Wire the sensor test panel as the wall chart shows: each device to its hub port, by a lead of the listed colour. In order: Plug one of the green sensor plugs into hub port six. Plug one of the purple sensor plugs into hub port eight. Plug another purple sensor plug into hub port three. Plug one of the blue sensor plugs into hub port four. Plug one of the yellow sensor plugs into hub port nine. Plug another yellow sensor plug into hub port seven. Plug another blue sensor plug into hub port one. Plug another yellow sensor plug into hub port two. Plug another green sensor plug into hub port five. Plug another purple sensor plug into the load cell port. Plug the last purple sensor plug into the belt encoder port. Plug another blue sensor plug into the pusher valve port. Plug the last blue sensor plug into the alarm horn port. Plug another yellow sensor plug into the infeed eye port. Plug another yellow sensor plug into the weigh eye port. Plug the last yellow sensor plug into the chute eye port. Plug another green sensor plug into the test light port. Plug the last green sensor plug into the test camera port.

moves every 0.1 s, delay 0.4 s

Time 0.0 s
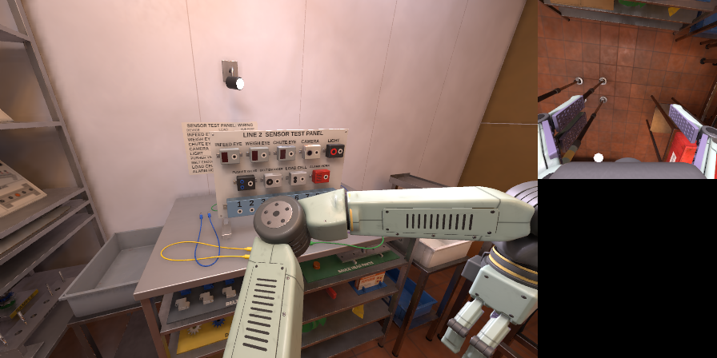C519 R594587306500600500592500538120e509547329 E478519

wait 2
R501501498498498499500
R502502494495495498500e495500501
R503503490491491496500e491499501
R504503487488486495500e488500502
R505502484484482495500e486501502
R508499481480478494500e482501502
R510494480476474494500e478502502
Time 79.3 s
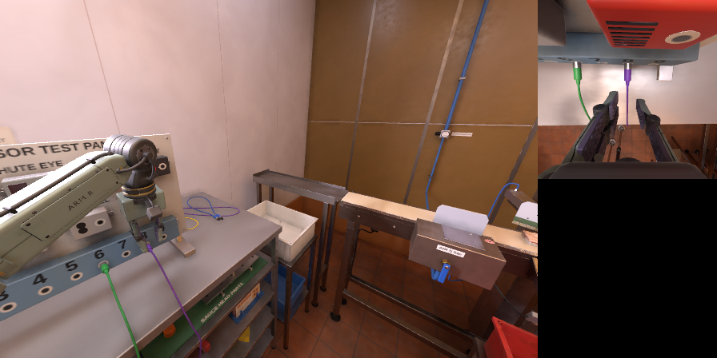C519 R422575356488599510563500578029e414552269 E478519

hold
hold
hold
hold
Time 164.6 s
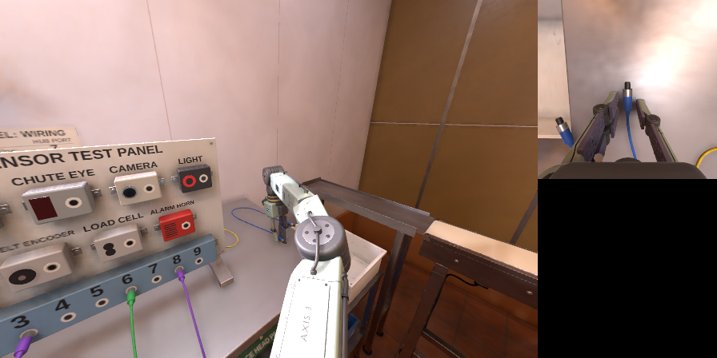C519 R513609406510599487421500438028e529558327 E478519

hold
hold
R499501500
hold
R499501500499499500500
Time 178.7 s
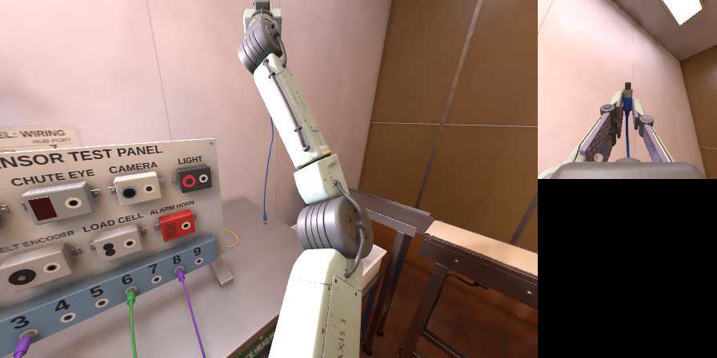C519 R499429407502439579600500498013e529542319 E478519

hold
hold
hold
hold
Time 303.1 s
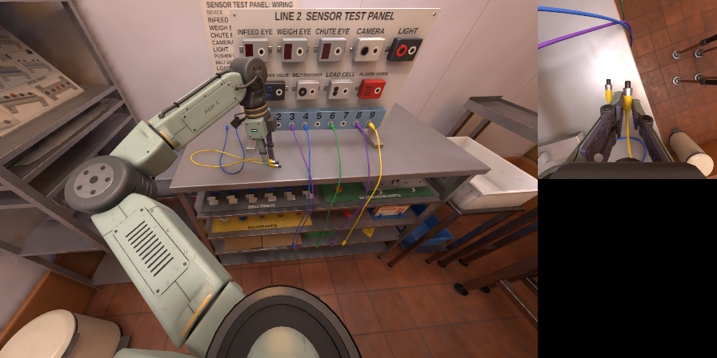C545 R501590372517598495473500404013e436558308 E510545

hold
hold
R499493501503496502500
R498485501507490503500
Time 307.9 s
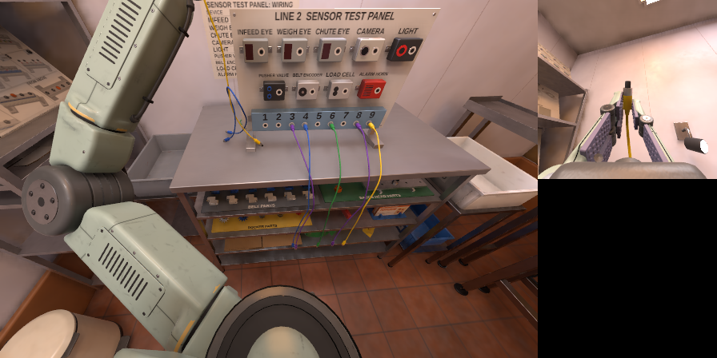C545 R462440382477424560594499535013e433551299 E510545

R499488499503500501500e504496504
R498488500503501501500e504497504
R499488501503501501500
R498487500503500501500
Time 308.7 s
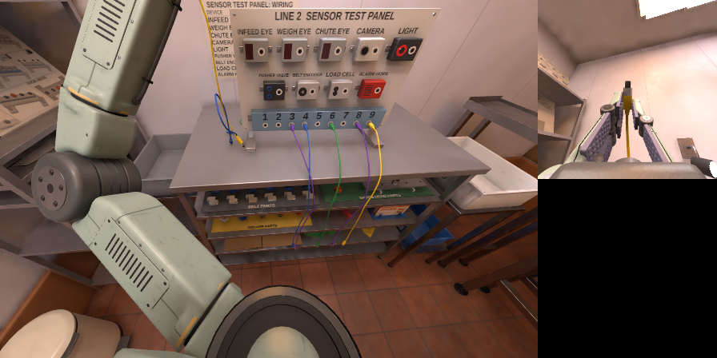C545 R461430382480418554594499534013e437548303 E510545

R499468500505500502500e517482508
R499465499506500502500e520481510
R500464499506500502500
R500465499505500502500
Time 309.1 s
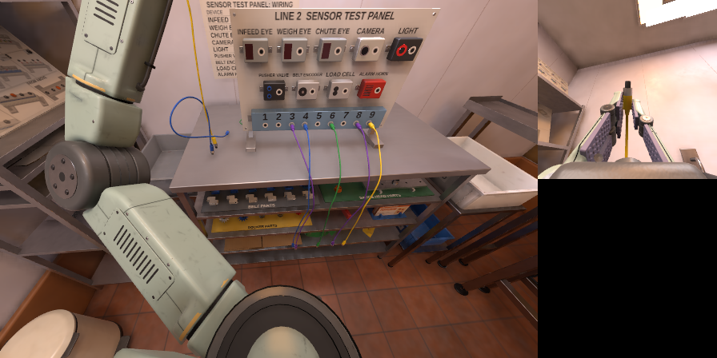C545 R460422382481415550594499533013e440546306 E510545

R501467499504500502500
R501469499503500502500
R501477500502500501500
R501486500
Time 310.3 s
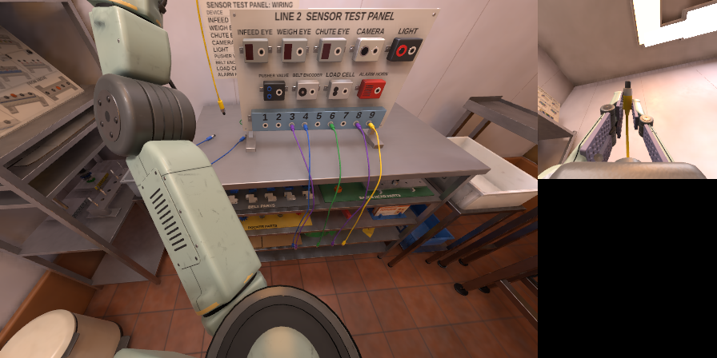C545 R460394382486409539595500533013e461528314 E510545

hold
hold
hold
hold
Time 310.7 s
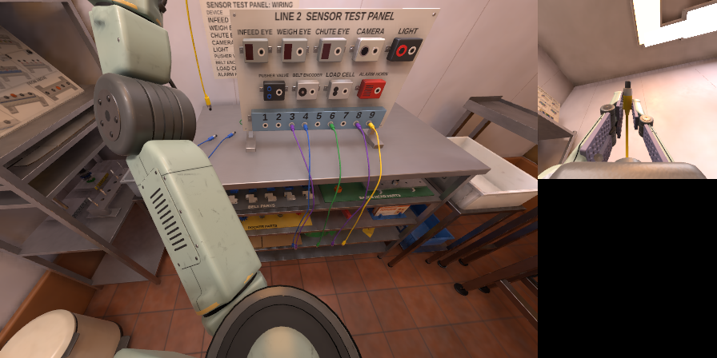C545 R460394382486409539595500533013e461528314 E510545

hold
hold
hold
hold
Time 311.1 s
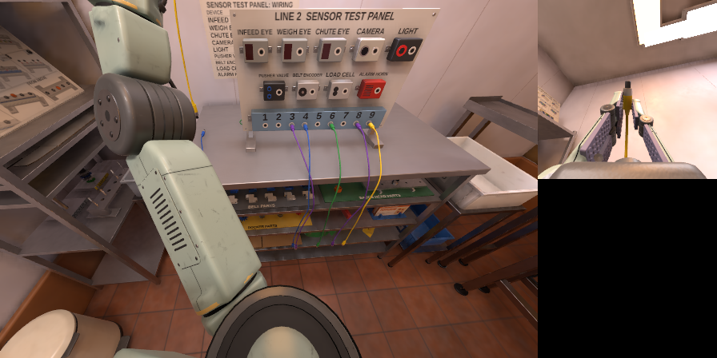C545 R460394382486409539594500533013e461528314 E510545

hold
hold
hold
hold
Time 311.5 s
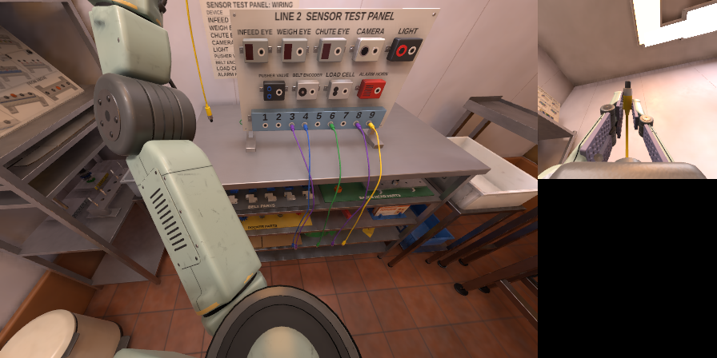C545 R460394382486409539595500533013e461528314 E510545

hold
hold
hold
hold
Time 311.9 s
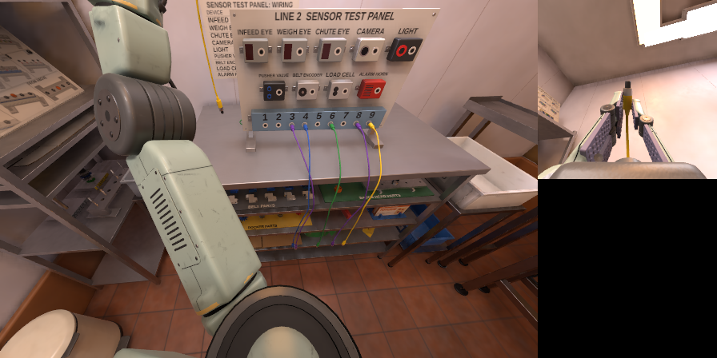C545 R460394382486409539595500533013e461528314 E510545

hold
hold
hold
hold
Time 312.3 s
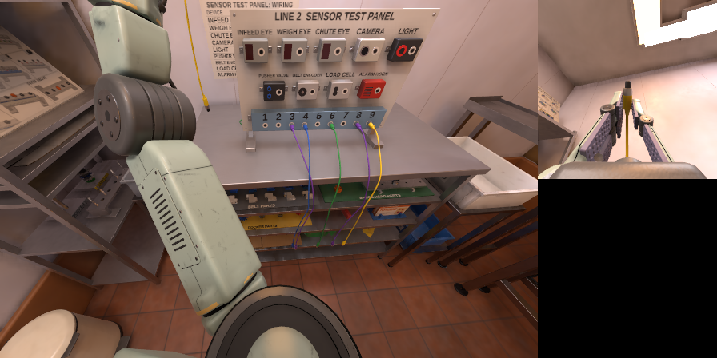C545 R460394382486409539594500533013e461528314 E510545

hold
hold
hold
hold
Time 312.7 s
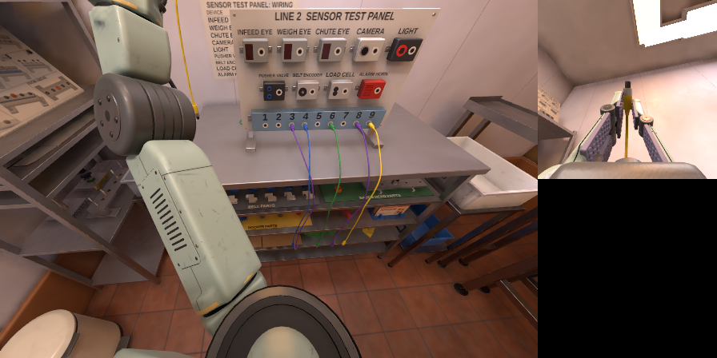C545 R460394382486409539594500533013e461528314 E510545

hold
hold
hold
hold
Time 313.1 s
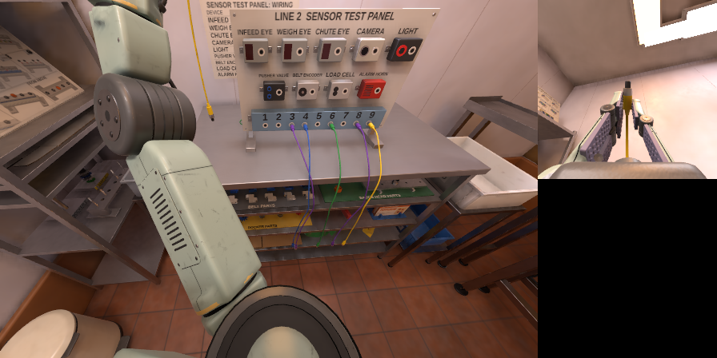C545 R460394382486409539595500533013e461528314 E510545

hold
hold
hold
hold
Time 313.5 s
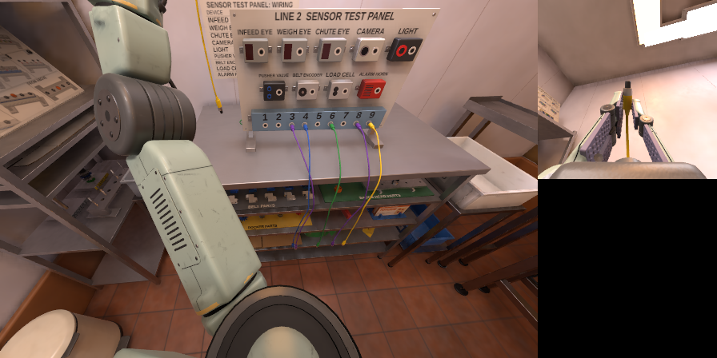C545 R460394382486409539595500533013e461528314 E510545

hold
hold
hold
hold
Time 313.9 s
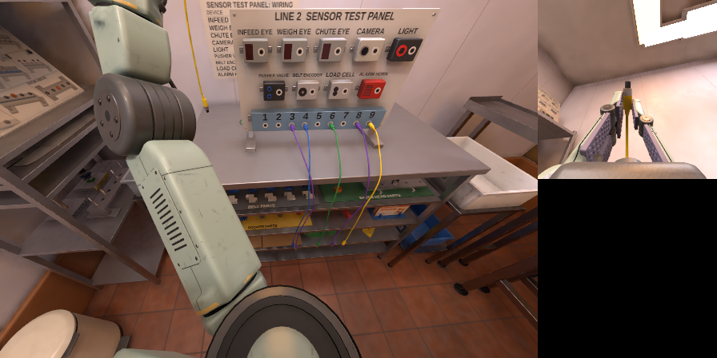C545 R460394382486409539594500533013e461528314 E510545

hold
hold
hold
hold
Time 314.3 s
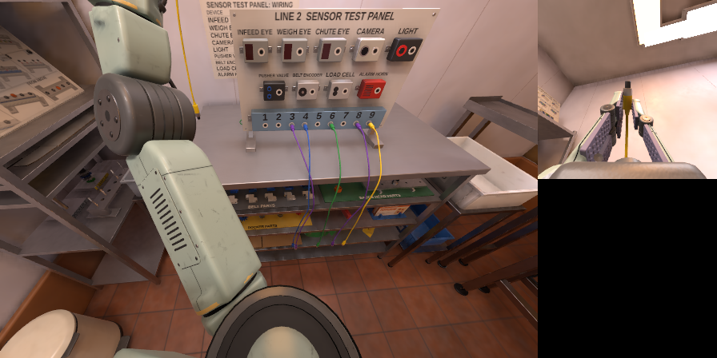C545 R460394382486409539594500533013e461528314 E510545

hold
hold
hold
hold
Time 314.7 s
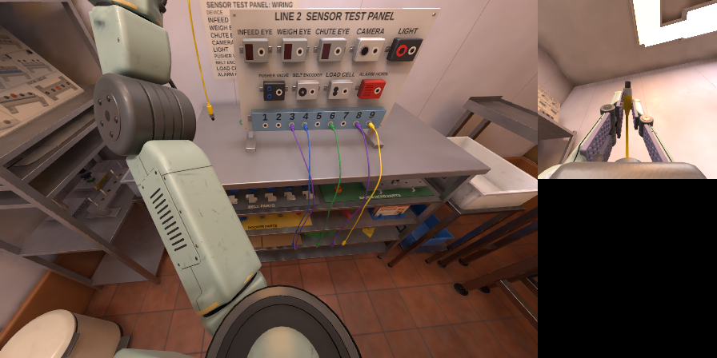C545 R460394382486409539595500533013e461528314 E510545

hold
hold
hold
hold
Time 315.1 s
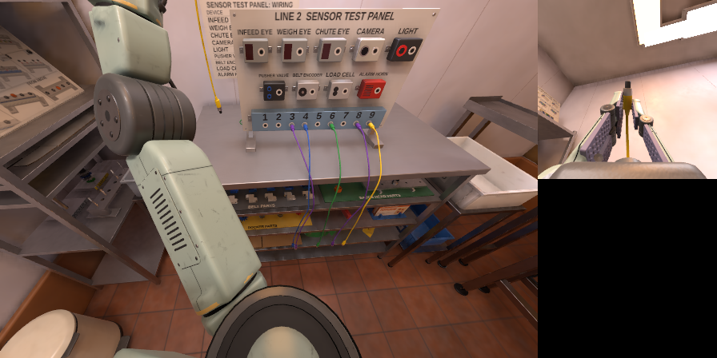C545 R460394382486409539595500533013e461528314 E510545

hold
hold
hold
hold
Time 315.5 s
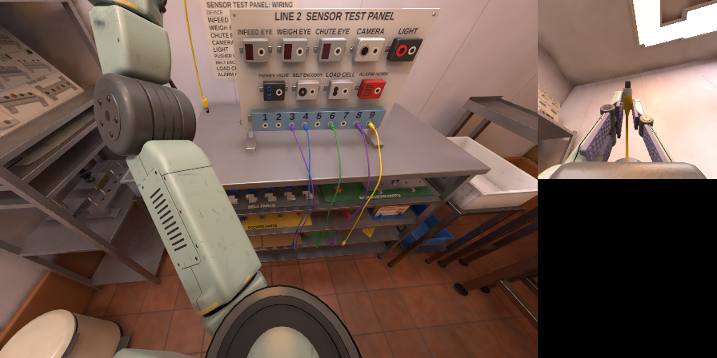C545 R460394382486409539595500533013e461528314 E510545

hold
hold
hold
hold
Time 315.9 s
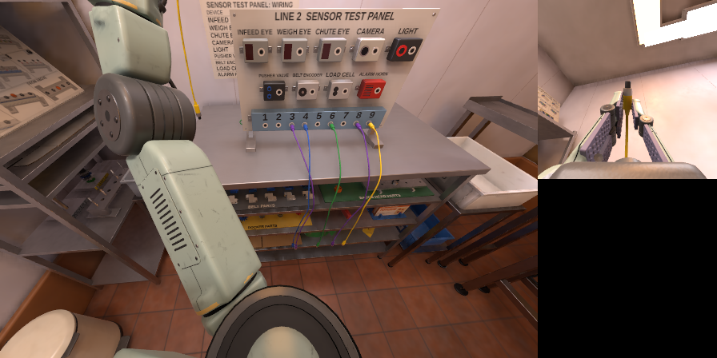C545 R460394382486409539594500533013e461528314 E510545

hold
hold
hold
hold
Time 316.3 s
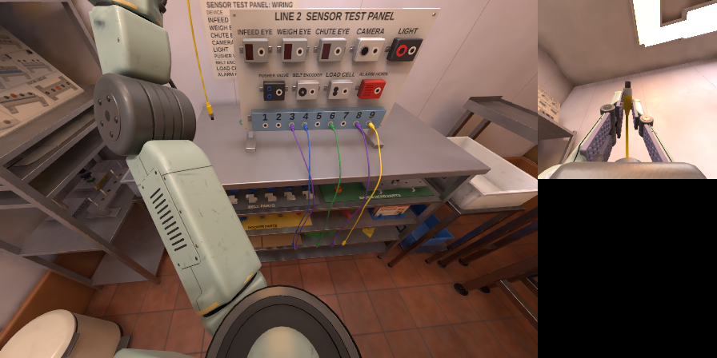C545 R460394382486409539595500533013e461528314 E510545

hold
hold
hold
hold
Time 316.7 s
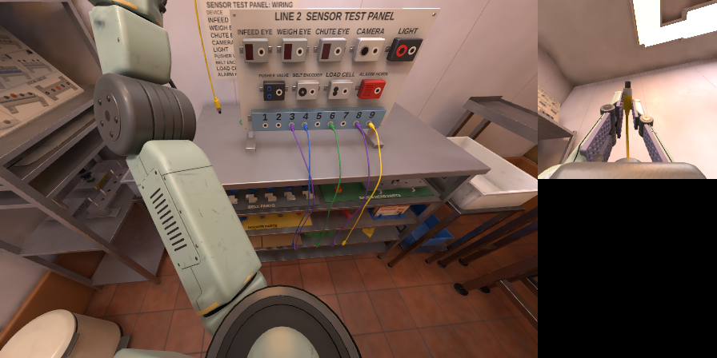C545 R460394382486409539595500533013e461528314 E510545

hold
hold
hold
hold
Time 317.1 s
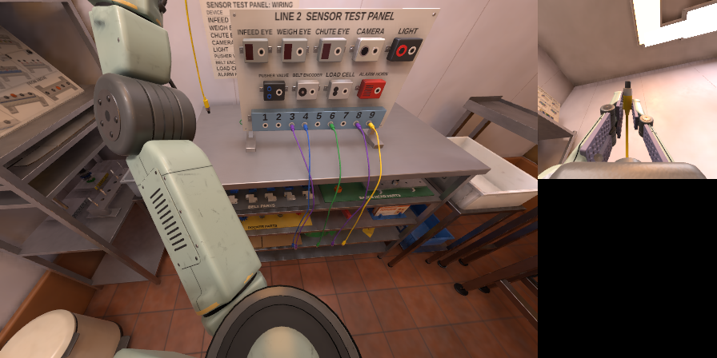C545 R460394382486409539595500533013e461528314 E510545

hold
hold
hold
hold
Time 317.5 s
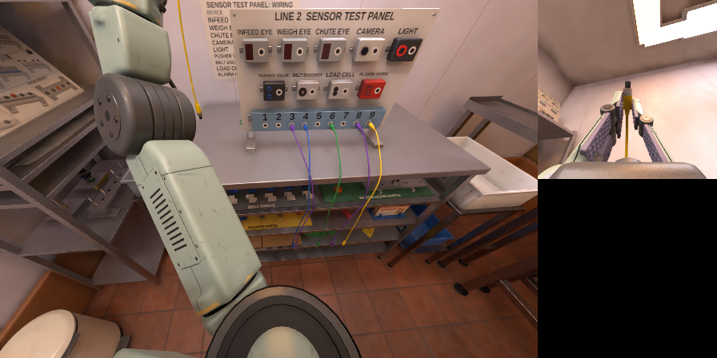C545 R460394382486409539594500533013e461528314 E510545

hold
hold
hold
hold
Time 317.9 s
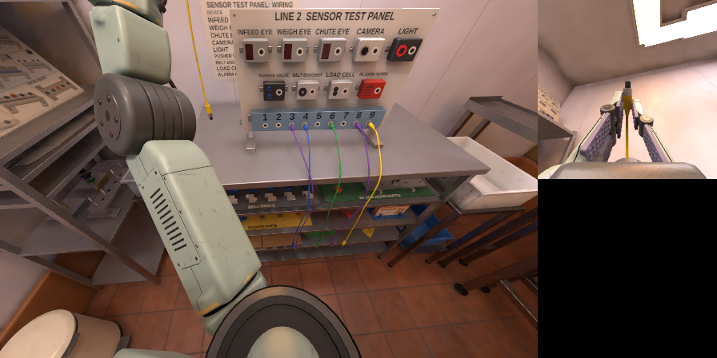C545 R460394382486409539595500533013e461528314 E510545

hold
hold
hold
hold
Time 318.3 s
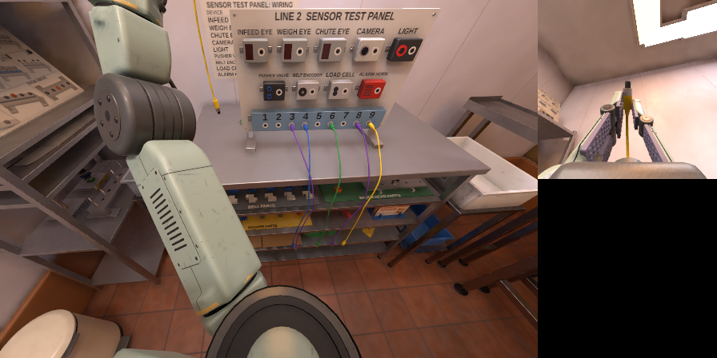C545 R460394382486409539595500533013e461528314 E510545

hold
hold
hold
hold
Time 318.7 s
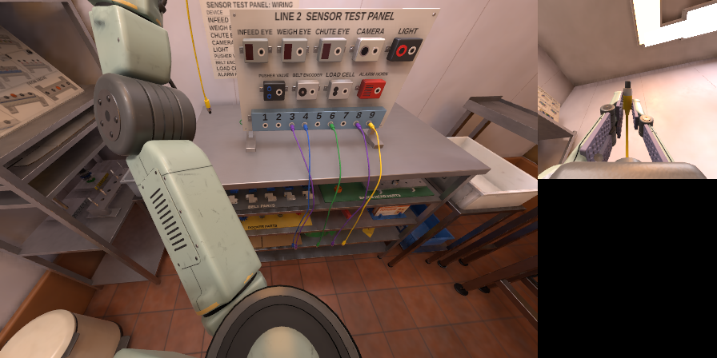C545 R460394382486409539595500533013e461528314 E510545

hold
hold
hold
hold
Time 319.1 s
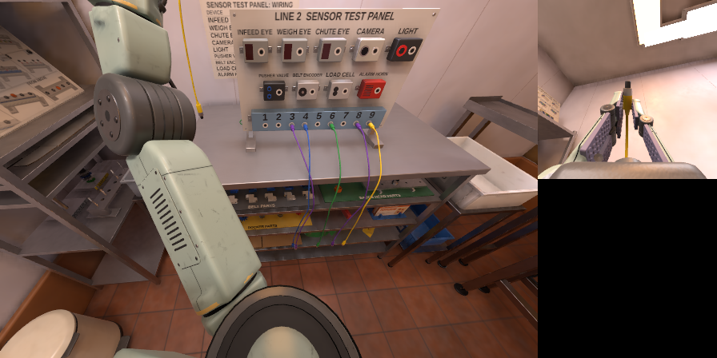C545 R460394382486409539594500533013e461528314 E510545

hold
hold
hold
hold
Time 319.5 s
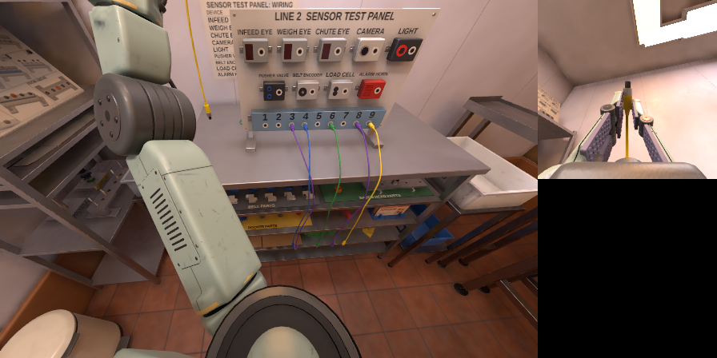C545 R460394382486409539594500533013e461528314 E510545

hold
hold
hold
hold
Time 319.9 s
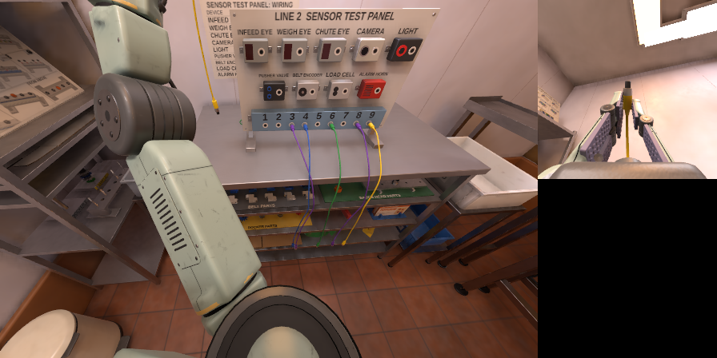C545 R460394382486409539595500533013e461528314 E510545

hold
hold
hold
hold
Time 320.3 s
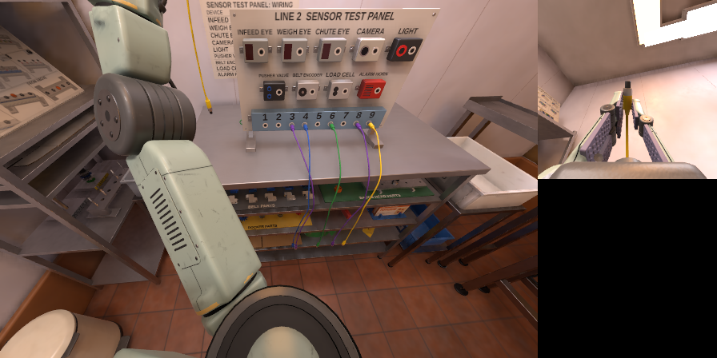C545 R460394382486409539595500533013e461528314 E510545

hold
hold
hold
hold
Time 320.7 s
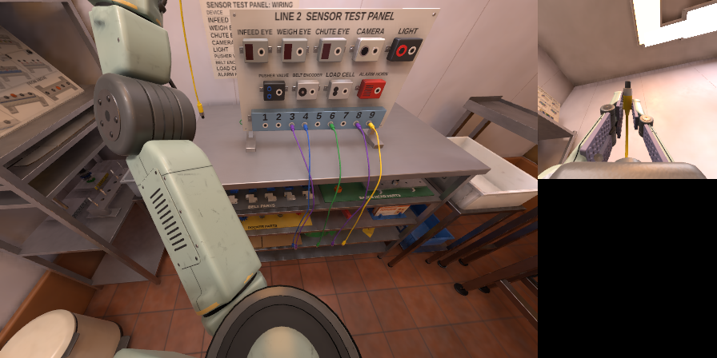C545 R460394382486409539594500533013e461528314 E510545

hold
hold
R502499498500501500500
R505499497500503499500
